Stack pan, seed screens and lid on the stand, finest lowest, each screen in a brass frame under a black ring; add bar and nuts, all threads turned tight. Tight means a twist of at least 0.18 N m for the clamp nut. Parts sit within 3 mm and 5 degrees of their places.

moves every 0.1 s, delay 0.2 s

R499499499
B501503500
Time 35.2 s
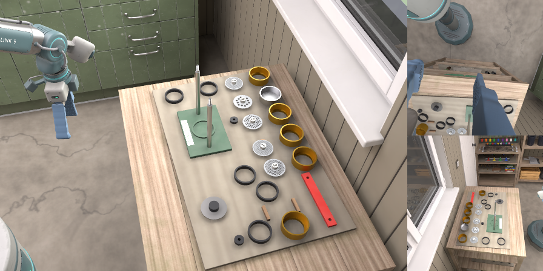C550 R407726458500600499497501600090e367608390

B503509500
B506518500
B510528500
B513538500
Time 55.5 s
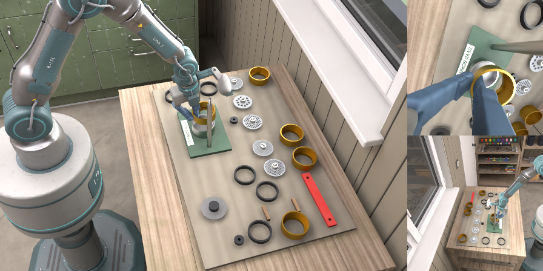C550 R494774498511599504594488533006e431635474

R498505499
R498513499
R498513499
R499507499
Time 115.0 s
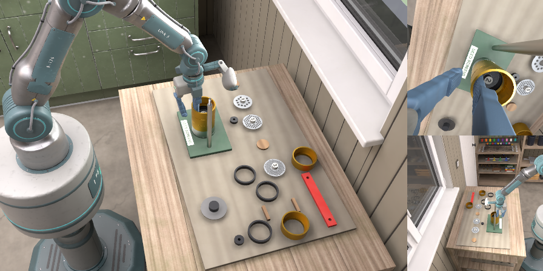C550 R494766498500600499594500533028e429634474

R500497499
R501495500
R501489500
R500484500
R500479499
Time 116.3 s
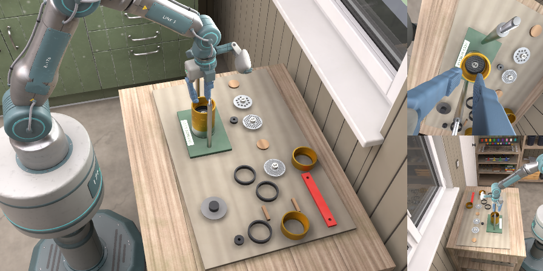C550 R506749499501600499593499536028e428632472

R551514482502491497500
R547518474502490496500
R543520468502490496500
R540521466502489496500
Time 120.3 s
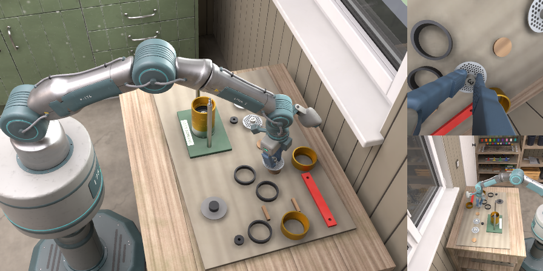C550 R560783464509599509566487574019e470676455

R464469532498499503500
R463471532497500503500
R462473532497500503500
R462473532497500503500
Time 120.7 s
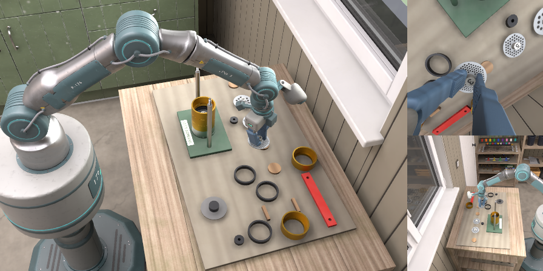C550 R545769478506600506566491574019e458657464

R462473532498500504500
R461474532498500504500
R459475531498500503500
R458476529497500503500
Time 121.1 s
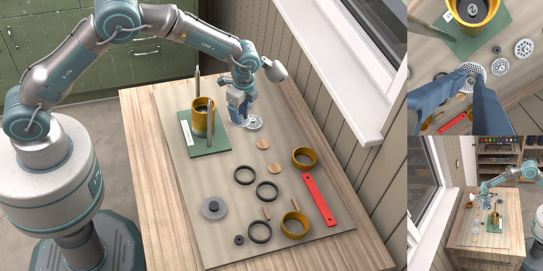C550 R532760490503600502567496575019e449649469

R455480523
R455486517499500503500
R461496509
R470506504
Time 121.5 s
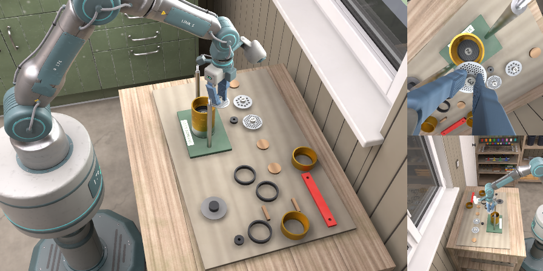C550 R512751502500600499567501575019e434637475

R482514500500500501500
R492514499
R498509499
hold
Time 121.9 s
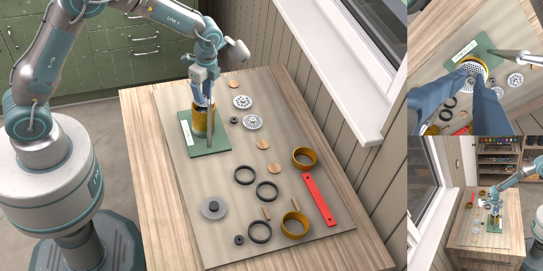C550 R504754503498600498567502575019e431635475

hold
hold
hold
hold
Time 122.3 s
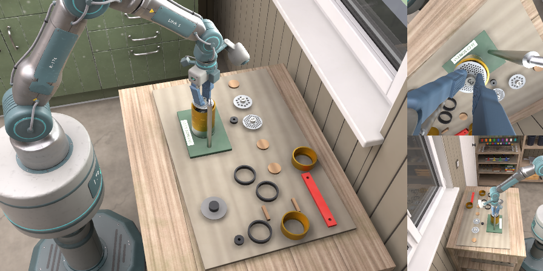C550 R504756503498600499567502575019e432635475

hold
R499499498
hold
R499498498
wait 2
R499500499
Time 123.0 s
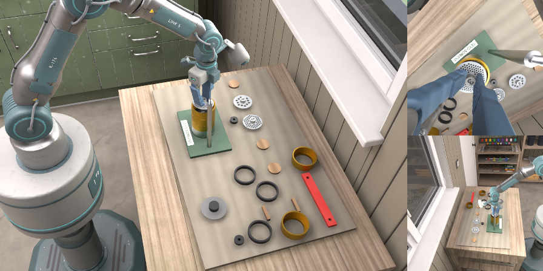C550 R504756503498600499567502575019e432635475

R500502499
R499504500
R499505500500500499500
R499505500
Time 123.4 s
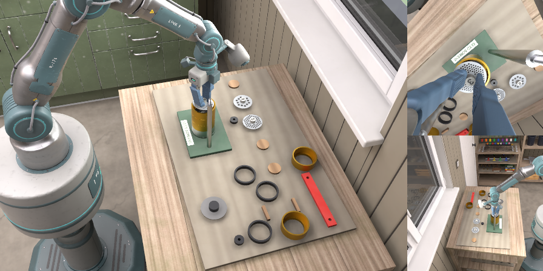C550 R504757503498600499567502575019e432636476

R500504500
R501503501
R500504500
R499504499501500499500
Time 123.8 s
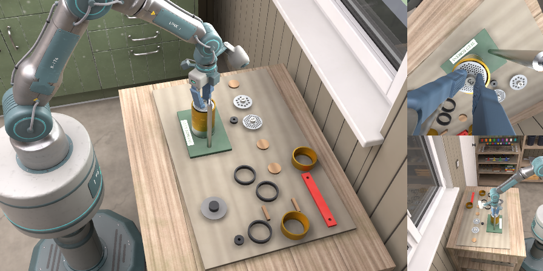C550 R504759503499600498567502575019e433636476

R499504499
R499504499501500499500
R499505499501500499500
R499504499502500499500
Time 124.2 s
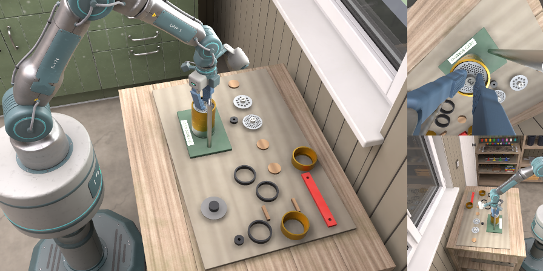C550 R504761503500600499567501575019e434637476

R499504499502500499500
R499504499502500498500
R499503499
R499501500
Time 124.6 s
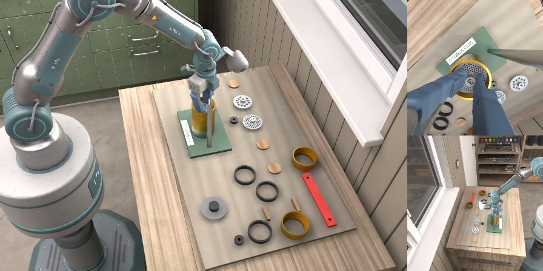C550 R504764503501600502567498575019e434637476

hold
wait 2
R499498499
R499498500500500500510
R499498500500500500503
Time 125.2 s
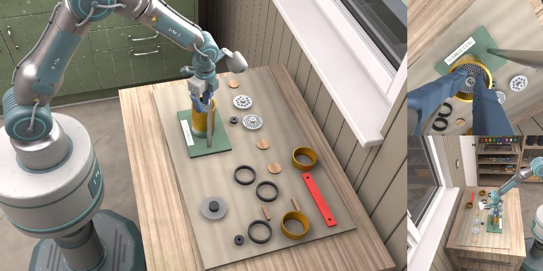C550 R504765503502600502567497575019e434638476

R499498500
R500496499
R500494499
R499489499
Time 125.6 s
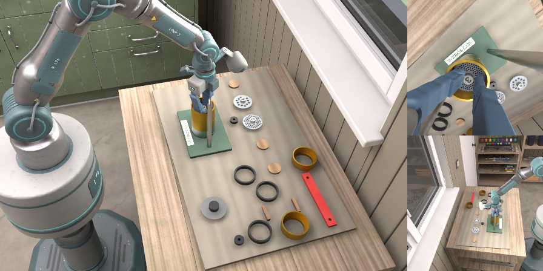C550 R504764504502600502567497575022e434638476

R499484500
R499480500
R500478499
R503475499
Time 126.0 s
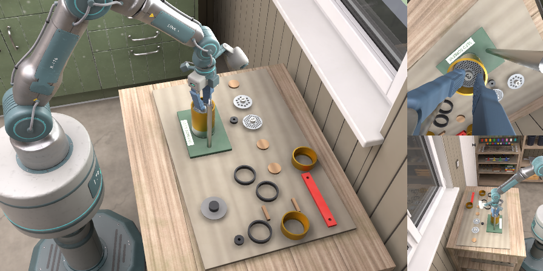C550 R504759504502600502567497575022e432635475

R510474498500498500500
R522480495500496500500
R534488490500494500497
R541498480500492500500
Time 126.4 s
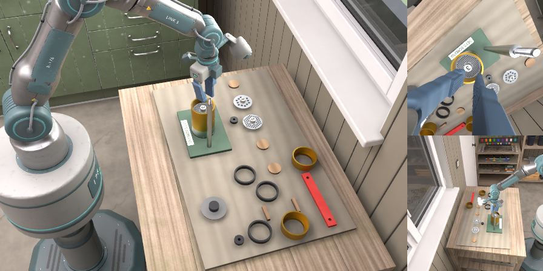C550 R509749503502600502565497576022e431635474

R542504469500491500500
R536509459500490500500
R530512454500491499500
R523517452500492499500
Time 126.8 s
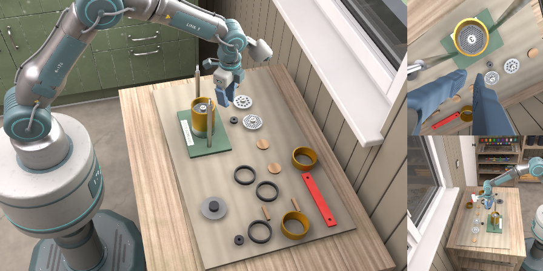C550 R524750494501600502556498583019e439640472

R518522452500493499500
R513530455500494499500
R510535458500496499500
R507540462499498499500
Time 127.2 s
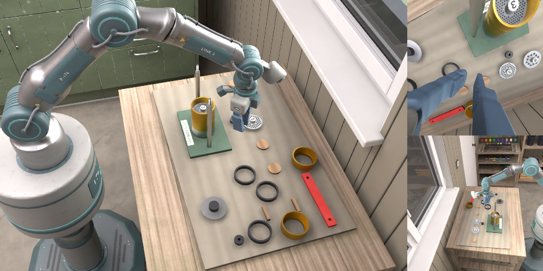C550 R534759474501600503546497589019e448647464

R505542465499499500500
R502541473499499500500
R501536481
R500528490
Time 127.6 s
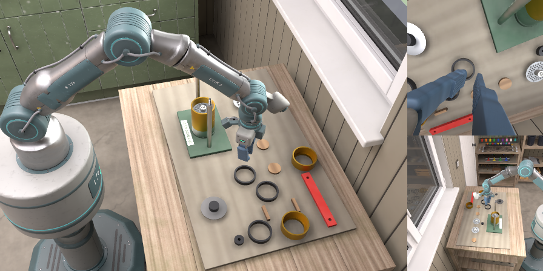C550 R537776459500600503543497590019e456655456

R499519496
R499509499
hold
hold
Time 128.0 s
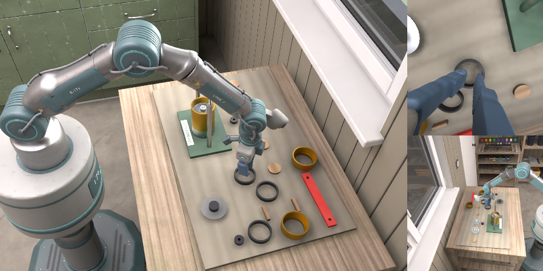C550 R537787455501600503542497591019e462662454

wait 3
R499499501
hold
R499499501
hold
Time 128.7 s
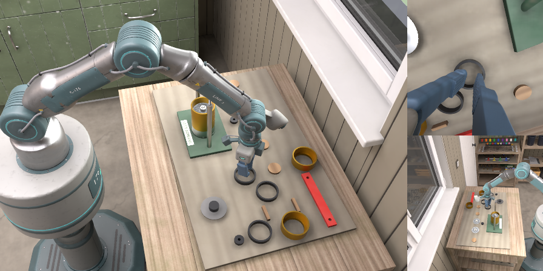C550 R537788455501600502542497590019e462662454

hold
R499505500
R499511500
R499512500500499500500
R500509500500499499518
R499505501
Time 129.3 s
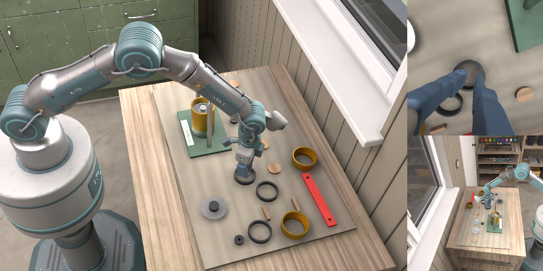C550 R537790455501600502542497590019e463663454

R499502501
hold
R500500501
hold
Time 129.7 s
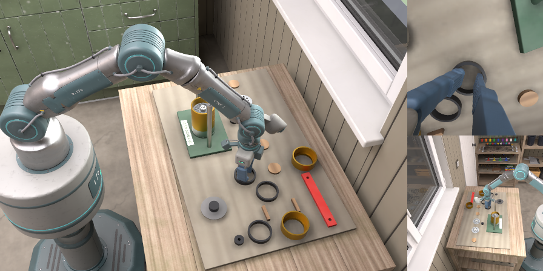C550 R537793456501600502542497591030e464665454

hold
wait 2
R499491501
R499481503
R497469508500499500500
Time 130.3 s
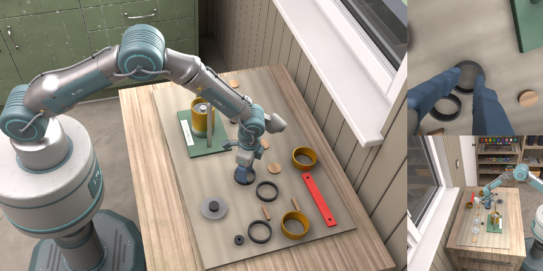C550 R537792456501600502542497591031e463665454

R495462514500498501500
R494456521499497501500
R493455527499497501500
R492455531498497501500
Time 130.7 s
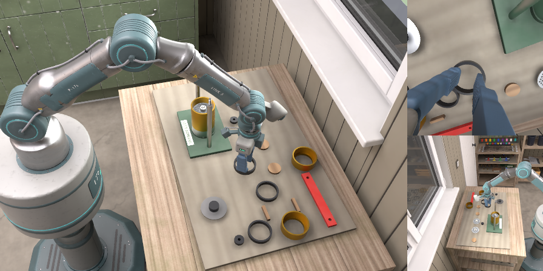C550 R537780460501600502540498592031e459659456

R491457533498497501500
R488461536497498501500
R484466538497499501500
R480473541497500502500
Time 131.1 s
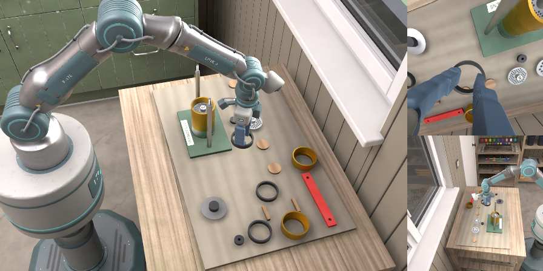C550 R534762473500600499536501593031e452650462

R476478543497501502500
R471484542497502502500
R466487539498503501500
R460491531498503501500
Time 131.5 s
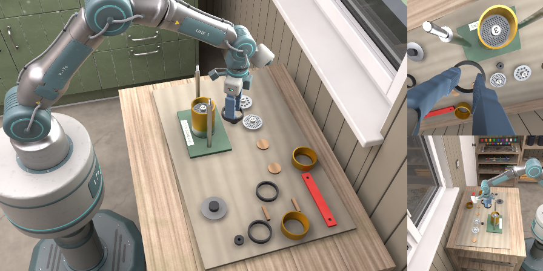C550 R525751490498600494537506593031e444644471

R457496523499503501500
R462504515499503501500
R471511509500502501500
R484515505
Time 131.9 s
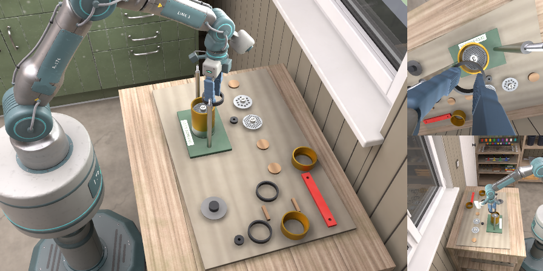C550 R509749503497600491541510591031e435638477

R493515501
R498509499
hold
hold
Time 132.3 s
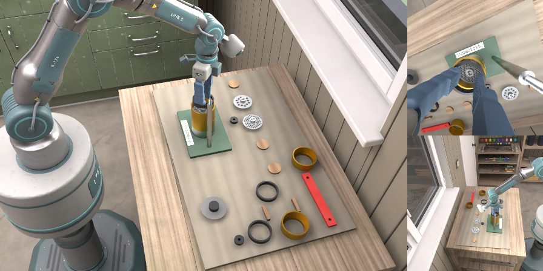C550 R503755505496599491542510590031e433637479

hold
hold
hold
R499499498
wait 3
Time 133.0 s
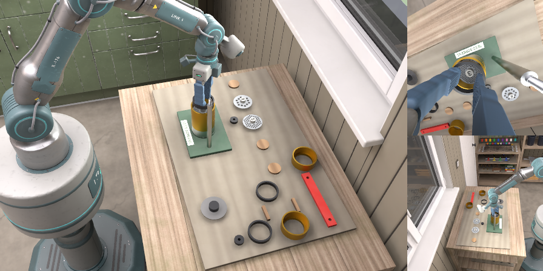C550 R503756505496600491541510590031e433637479

hold
R499500498
R498502498
R498504497
R498504497
R498504498
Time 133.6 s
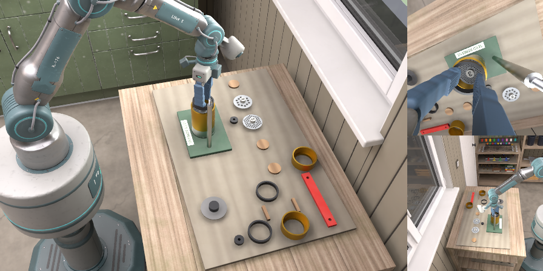C550 R503757504496600491541510590031e433637479

R499503500
R500502501
R501502501
R500504500501500499500
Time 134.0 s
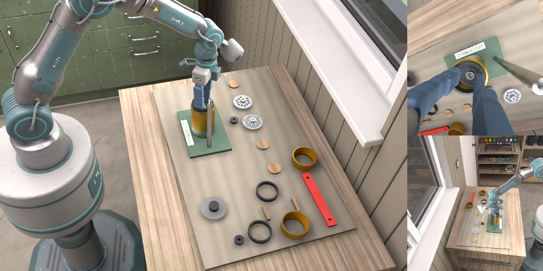C550 R503759504496600491541510590031e434638479

R500506500502500499500
R499506499502500499500
R500507499502500499500
R500508499503500499500
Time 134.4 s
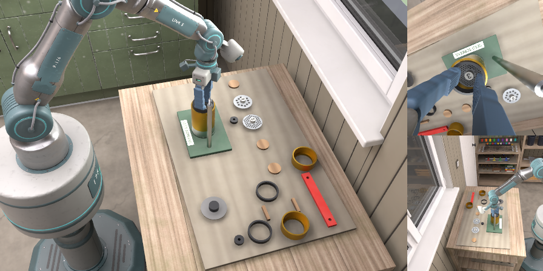C550 R503760505497600492542508591031e434638479

R499508499503500499500
R499508499504500498500
R499507499504500498500
R499507499
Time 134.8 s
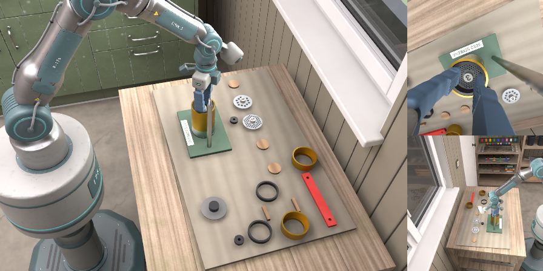C550 R503763505499600497542504591031e435638478

R499507499502500499500
R499509498
R498507498
R498507498501500500500
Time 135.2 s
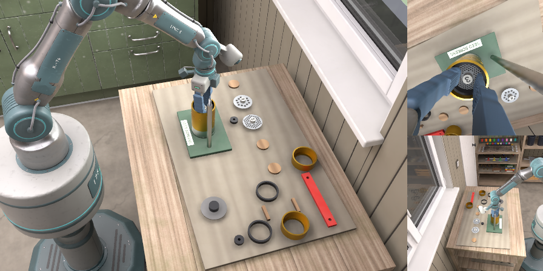C550 R504764505501600499542500591030e435638477

hold
hold
hold
hold
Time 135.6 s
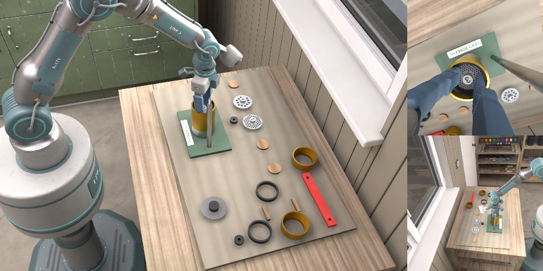C550 R504765505500600500542500591030e435638477

R498502498
R497499498501500500495
R497498498
hold
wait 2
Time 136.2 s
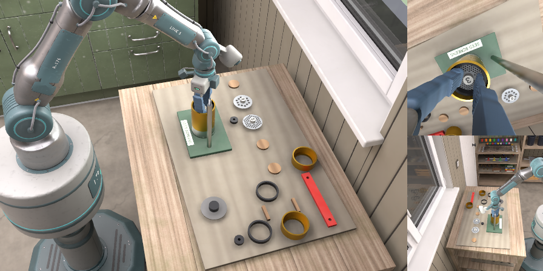C550 R503765504500600500542500591025e435638477

R499497499
R498494498
R498490498
R498486498
R499481499
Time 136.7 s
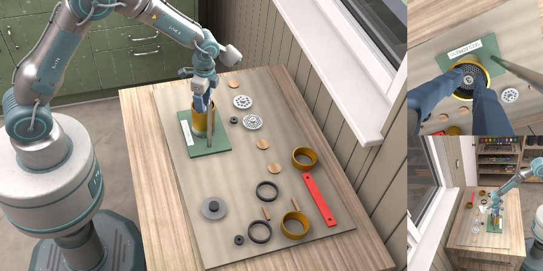C550 R503764504500600500542500591025e434637477

R500478499
R504476499500501500500
R509475498500503500500
R520482495501506500500
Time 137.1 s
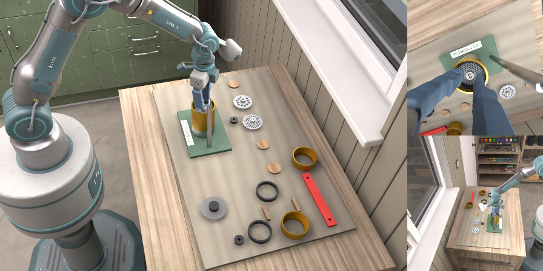C550 R503756504500600500542500591025e430634475

R532491492502508499495
R543502485502511499500
R548507478502514498500
R548512474503515497500
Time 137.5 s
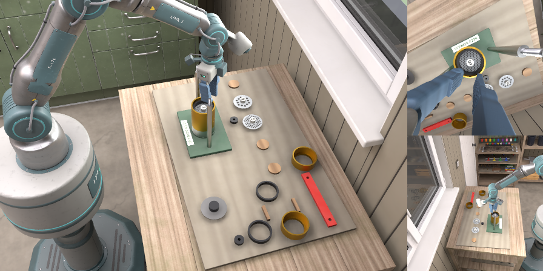C550 R511750502501600502549498587023e433636474

R547513472504515497500
R546515470504515496500
R547516469503515496500
R546516469502516496500
